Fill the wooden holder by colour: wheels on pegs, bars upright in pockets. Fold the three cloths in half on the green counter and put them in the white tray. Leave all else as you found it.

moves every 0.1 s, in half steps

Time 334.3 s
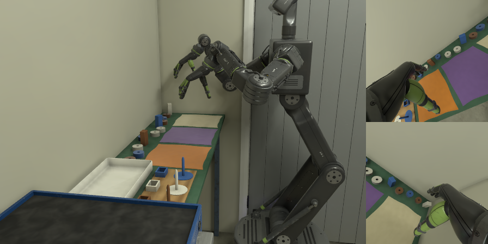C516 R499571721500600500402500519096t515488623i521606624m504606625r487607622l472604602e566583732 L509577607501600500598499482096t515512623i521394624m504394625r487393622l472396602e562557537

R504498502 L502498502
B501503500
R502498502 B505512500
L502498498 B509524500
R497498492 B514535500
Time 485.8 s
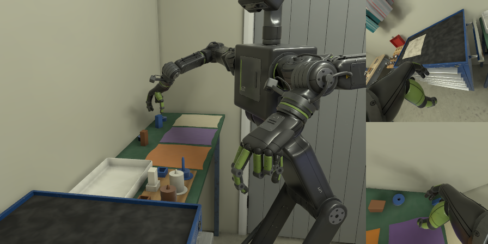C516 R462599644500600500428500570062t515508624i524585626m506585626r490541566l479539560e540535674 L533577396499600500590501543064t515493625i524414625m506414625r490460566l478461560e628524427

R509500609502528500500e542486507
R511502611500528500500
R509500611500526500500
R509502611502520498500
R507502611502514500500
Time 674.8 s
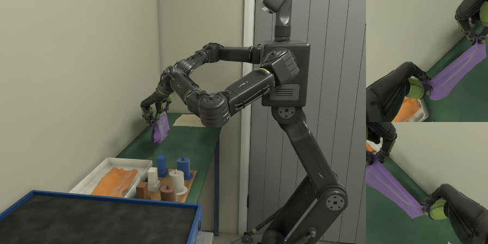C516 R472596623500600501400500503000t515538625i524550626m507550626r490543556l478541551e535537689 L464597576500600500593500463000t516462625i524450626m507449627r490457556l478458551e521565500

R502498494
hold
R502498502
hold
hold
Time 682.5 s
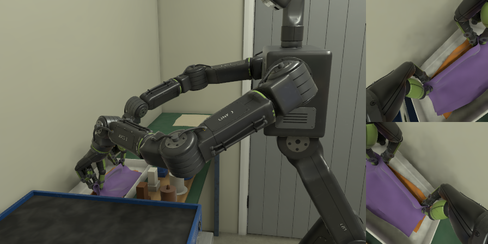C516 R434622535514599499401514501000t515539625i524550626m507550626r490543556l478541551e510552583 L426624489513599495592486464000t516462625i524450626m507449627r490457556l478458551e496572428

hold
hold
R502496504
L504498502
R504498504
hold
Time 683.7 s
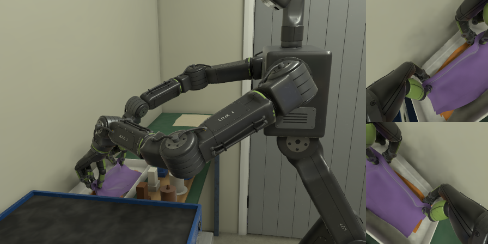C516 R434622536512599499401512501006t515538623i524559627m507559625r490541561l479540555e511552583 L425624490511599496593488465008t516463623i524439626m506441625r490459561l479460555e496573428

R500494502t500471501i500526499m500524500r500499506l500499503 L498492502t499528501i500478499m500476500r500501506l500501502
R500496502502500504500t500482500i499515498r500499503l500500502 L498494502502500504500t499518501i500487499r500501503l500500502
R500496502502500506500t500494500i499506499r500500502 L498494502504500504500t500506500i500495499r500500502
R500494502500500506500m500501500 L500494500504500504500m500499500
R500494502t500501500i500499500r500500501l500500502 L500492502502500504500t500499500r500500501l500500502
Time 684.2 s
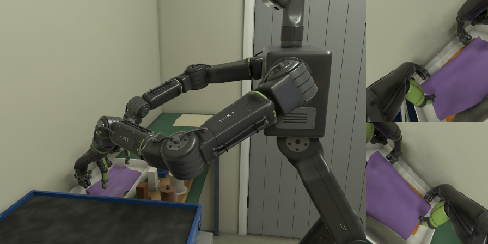C516 R433621536508600500400508501049t515514625i524579626m506578625r490541566l478539558e511552585 L424623490507600498593493465049t515486624i524421625m506421625r490459566l478460558e497573427

R502496502500500502500
R502498500
Ll501501501
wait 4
R506484502t500489500i500511500m500511500 L504492500t500508500i500492500m500491500
R508468505t500477500i500523500m500523500e500480506 L504486500
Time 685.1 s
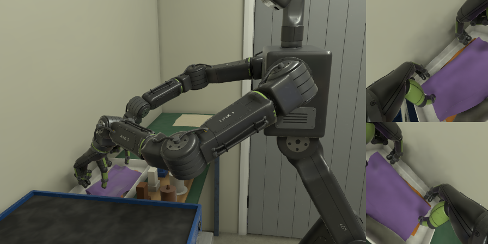C516 R433620536507600500400507501051t515514624i524580626m507580625r490540566l478539559e511551585 L424622490507600498593493465051t515486624i524420625m506420625r490460566l479461560e497573427

R511450507t500478500m500524500e501468514 L506476498
R517440511t500484499 L508472499
R528430522i500506499 L512466497
R539426535500502500500 L516462497e497482488
R550436548500504500500 L520462496500500502500
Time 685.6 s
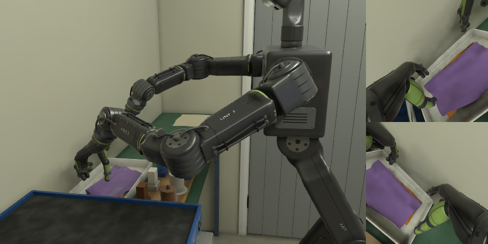C516 R438604540507600500400507502096t515490624i524604625m507604625r490540566l478539559e514542594 L426615489506600498593493465065t515493624i524414625m506413625r490460566l479461560e497570424

R560452559500506502500 L524464496
R563474567500506502500e547480570 L529468494500500502500
R563488571500506500500 L531470494
R562496573500506500500 L533474493500500502500
R562502573500506500500 L535476491
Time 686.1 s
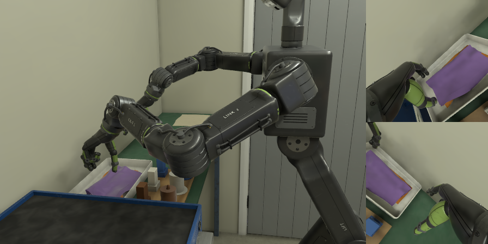C516 R454598558505600499400505507096t515490624i524604625m507604625r490540566l478539559e527537614 L433607488504600498593495465065t515493624i524414625m506413625r490460566l479461560e499568418

R562508573500506500500 L537480489500500502500
R562510575502506502500e568502554 L537482489
R560512573502506502500e570500550 L539484491502500502500
R558512575500506502500 L539486489
R558514575500506500500 L539488489
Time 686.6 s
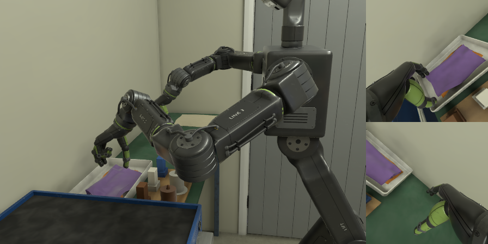C516 R470601578503600500401503513096t515490624i524604625m507604625r490540566l478539559e547538629 L442603485502600499594497465065t515493624i524414625m506413625r490460566l479461560e502567411

R556514573500506500500 L539490489500502502500
R556516573500506502500 L541492489
R556518575500506502500 L541494489
R556518575500506502500 L541494489500500502500
R554518573502506502500 L539494489
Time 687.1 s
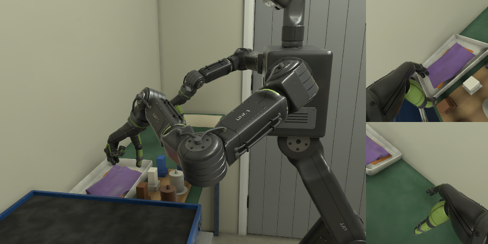C516 R484606598501600499402501519096t515490624i524604625m507604625r490540566l478539559e570541637 L453601483501600499593499464065t515493624i524414625m506413625r490460566l479461560e506567405

R549516564 L535496489
R540512553500504500500 L531498490502500500500
R531510541500504500500 L523498492
R522508528 L516498495
R513502513 L508500497
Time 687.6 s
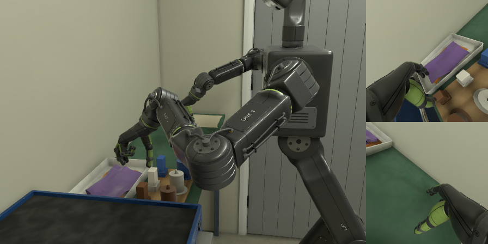C516 R494609612500600500402500522096t515490624i524604625m507604625r490540566l478539559e585541638 L460601481500600500593500464065t515493624i524414625m506413625r490460566l479461560e510567401

R506500504500502500500
hold
hold
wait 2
R500496496
R500496494 L500498496
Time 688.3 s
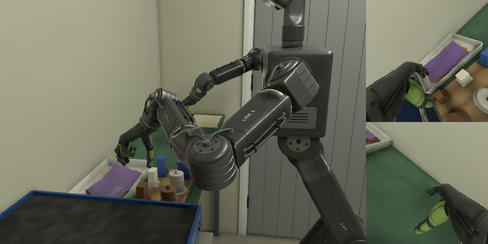C516 R494610613500600500403500523096t515490624i524604625m507604625r490540566l478539559e586541638 L460601481500600500593500464065t515493624i524414625m506413625r490460566l479461560e510567401

hold
hold
hold
B500498500
B500491500
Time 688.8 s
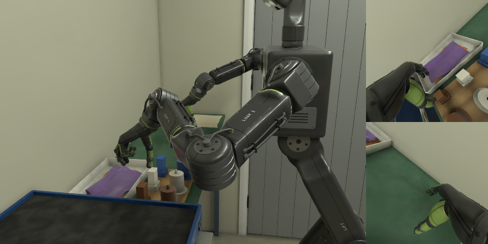C516 R494609612500600500403500523096t515490624i524604625m507604625r490540566l478539559e585541639 L460601481500600500593500464065t515493624i524414625m506413625r490460566l479461560e510567401

B499482501
B499472501
B499464501
B499456500
B499449501
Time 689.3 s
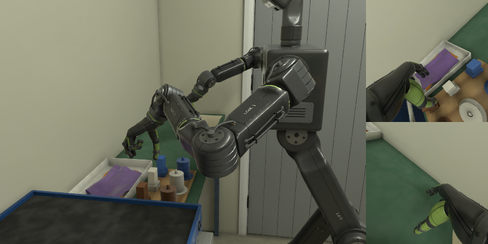C516 R498610630500600500403500522096t515490624i524604625m507604625r490540566l478539559e589541654 L464601499500600500593500464065t515493624i524414625m506413625r490460566l479461560e513567416

B499444501
B498442501
B498439501
B498439502
B499440501
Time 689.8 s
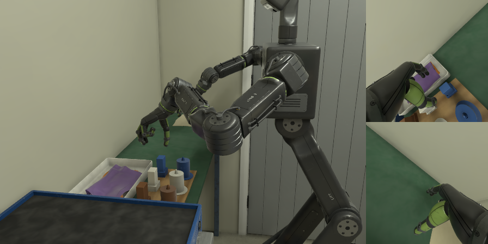C516 R504610661500600500402500522096t515490624i524604625m507604625r490540566l478539559e594541685 L471601529500600500594500465065t515493624i524414625m506413625r490460566l479461560e521567447

L502498500 B499444501
B499448501
B498454501
B499460501
B499469501
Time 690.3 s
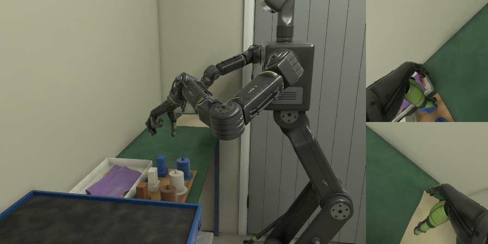C516 R509610686500600499402500521096t515490624i524604625m507604625r490540566l478539559e599541711 L476601554500600500594500465065t515493624i524414625m506413625r490460566l479461560e527567472

B499477500
B499487500
hold
hold
hold
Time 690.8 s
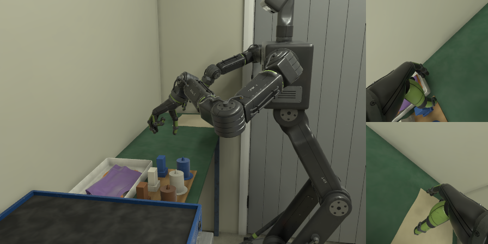C516 R510609689500600500402500521096t515490624i524604625m507604625r490540566l478539559e600541717 L477601557500600500594500465065t515493624i524414625m506413625r490460566l479461560e529567478

hold
hold
hold
hold
hold
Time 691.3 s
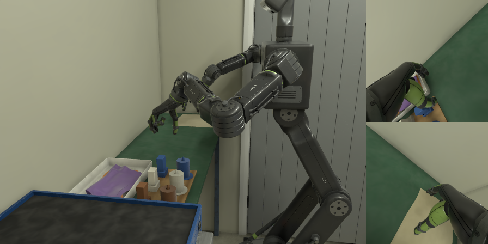C516 R510610690500600500402500521096t515490624i524604625m507604625r490540566l478539559e601541717 L477601558500600500594500465065t515493624i524414625m506413625r490460566l479461560e528567478

hold
R502512500
R504532502500502500500
R506544504500504500500
R504544506
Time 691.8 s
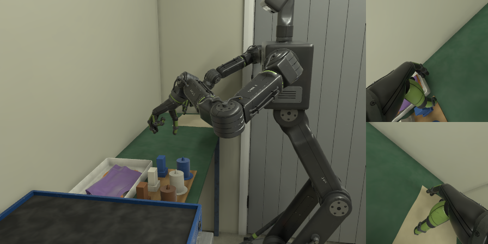C516 R510617691500600500403501523096t515490624i524604625m507604625r490540566l478539559e599542717 L477601558500600500594500465065t515493624i524414625m506413625r490460566l479461560e528567479

R504542506500502502500
R506544504500504500500
R506544502
R504540504502502500500
R502524502502502502500
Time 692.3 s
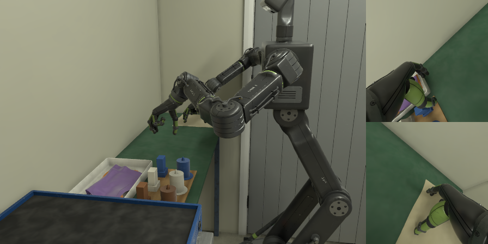C516 R511629693501600500403500525096t515490624i524604625m507604625r490540566l478539559e596545717 L477601558500600500594500465065t515493624i524414625m506413625r490460566l479461560e528567478

hold
R502498498
hold
hold
R502500498
hold
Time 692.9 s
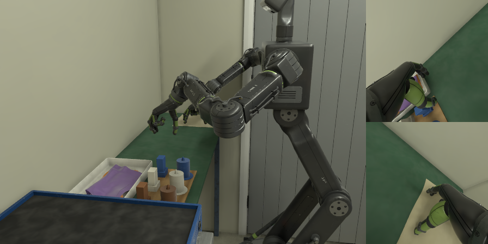C516 R511629692500600500403500525096t515490624i524604625m507604625r490540566l478539559e596545717 L477601558500600500594500465065t515493624i524414625m506413625r490460566l479461560e528567478

R502502498
R500502500
R500502498
R502502498
hold
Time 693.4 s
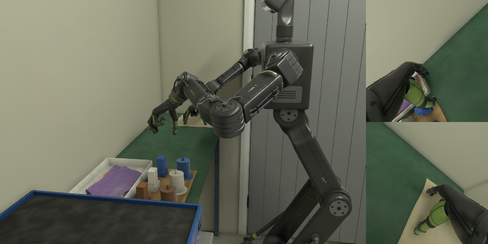C516 R511631692500600500403500525096t515490624i524604625m507604625r490540566l478539559e595546716 L477601558500600500594500465065t515493624i524414625m506413625r490460566l479461560e528567478

R502500498
R499502492
R497502484
R494502473
R491502463m500501500
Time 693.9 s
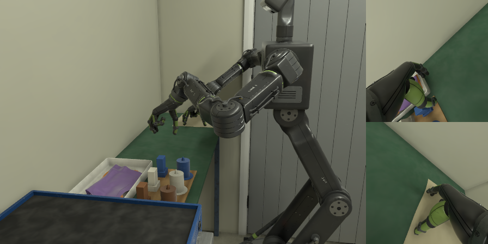C516 R510631690499600501403499526096t515490624i524604625m505604625r490540566l478539559e593547716 L477601558500600500594500465065t515493624i524414625m506413625r490460566l479461560e528567478

R488500453
R486500447m502500501
R486502445
R486502445
R486502443m503499501
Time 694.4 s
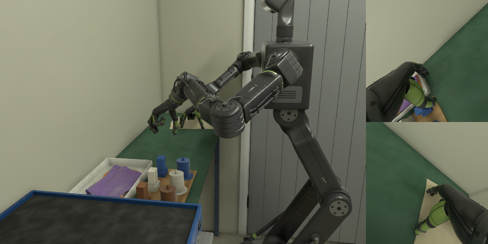C516 R506631676499600501403499526096t515490624i524604625m505606625r490540566l478539559e585550714 L477601558500600500594500465065t515493624i524414625m506413625r490460566l479461560e528567479

R486502443
R486502443m504498500
R486502445
R486502443
R486502445m503498501
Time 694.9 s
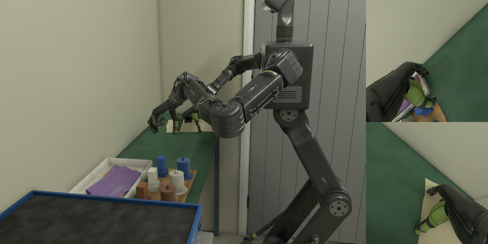C516 R502631662499600501403499526096t515490624i524604625m506605625r490540566l478539559e574555710 L477601558500600500594500465065t515493624i524414625m506413625r490460566l479461560e528567479

R486502445
R486502445
R486502445
R486502443
R486502445m502498500
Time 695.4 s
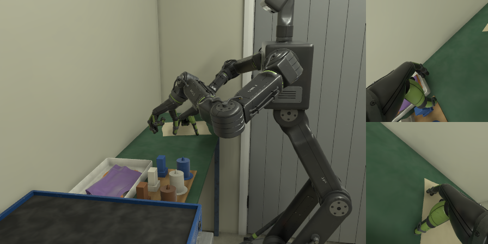C516 R497631649499600501403499526096t515490624i524604625m507605625r490540566l478539559e563560704 L477601558500600500594500465065t515493624i524414625m506413625r490460566l479461560e528567478

R486502445
R486502445
R486502445
R488502445
R488502445
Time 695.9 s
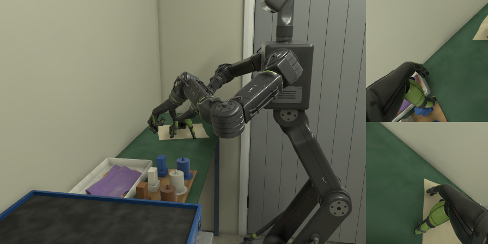C516 R493631635499600501403499526096t515490624i524604625m507604625r490540566l478539559e553565695 L477601558500600500594500465065t515493624i524414625m506413625r490460566l479461560e528567478

R486502447
R486502447m501500501
R486502445
R486502445 L502498500
R488502451
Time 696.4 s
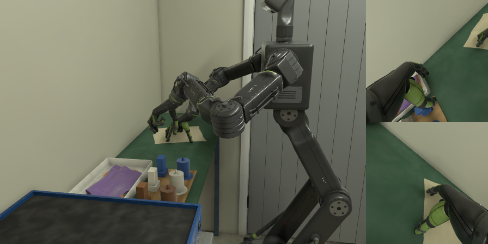C516 R489631621499600501403499526096t515490624i524604625m506605625r490540566l478539559e545569685 L477601558500600500594500465065t515493624i524414625m506413625r490460566l479461560e528567478

R491502459
R494502469
R498502478
R499502488m503499500
Rm503498500
